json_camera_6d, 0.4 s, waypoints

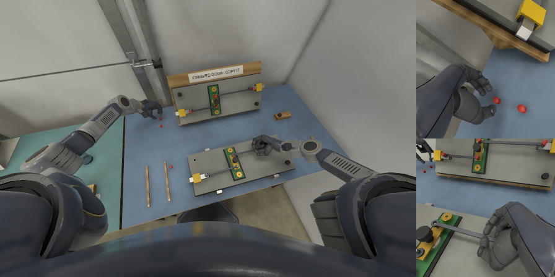R 220 56 689, -59 52 62, -23 -84 48, 0, tips 18 36 107, 19 54 108, 6 45 65, -10 42 58, -22 41 52. L -297 -136 821, 5 44 90, -50 79 -36, 24, tips 15 -27 125, 24 -66 125, 6 -66 125, -10 -40 66, -21 -39 60. Base. Head 0 60. Camera 691, 0 -50 -87
{"right": {"position": [0.220, 0.056, 0.689], "rotation": [-0.775, -0.138, -0.617, -0.235, -0.843, 0.484], "gripper": 0.000, "thumb": [0.018, 0.036, 0.107], "index": [0.019, 0.054, 0.108], "middle": [0.006, 0.045, 0.065], "ring": [-0.010, 0.042, 0.058], "little": [-0.022, 0.041, 0.052]}, "left": {"position": [-0.297, -0.136, 0.821], "rotation": [0.864, 0.435, -0.254, -0.501, 0.788, -0.356], "gripper": 0.024, "thumb": [0.015, -0.027, 0.125], "index": [0.024, -0.066, 0.125], "middle": [0.006, -0.066, 0.125], "ring": [-0.010, -0.040, 0.066], "little": [-0.021, -0.039, 0.060]}, "base": [0.000, 0.000, 0.000], "head": [0.001, 1.049]}

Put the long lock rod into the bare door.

{"right": {"position": [0.219, 0.058, 0.691], "rotation": [-0.783, -0.133, -0.607, -0.234, -0.842, 0.486], "gripper": 0.001, "thumb": [0.019, 0.041, 0.104], "index": [0.020, 0.051, 0.106], "middle": [0.006, 0.045, 0.065], "ring": [-0.010, 0.042, 0.058], "little": [-0.021, 0.041, 0.052]}, "left": {"position": [-0.297, -0.136, 0.821], "rotation": [0.864, 0.435, -0.254, -0.501, 0.788, -0.356], "gripper": 0.025, "thumb": [0.015, -0.027, 0.125], "index": [0.024, -0.066, 0.125], "middle": [0.006, -0.067, 0.125], "ring": [-0.010, -0.040, 0.066], "little": [-0.021, -0.039, 0.060]}, "base": [0.000, 0.000, 0.000], "head": [0.002, 1.047]}
